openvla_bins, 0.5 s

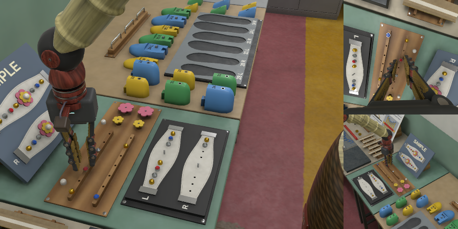R -200 99 840, 0 79 62, -100 2 -2, 21. Camera 651, 0 -79 -62

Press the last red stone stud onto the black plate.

127 138 136 128 128 128 41
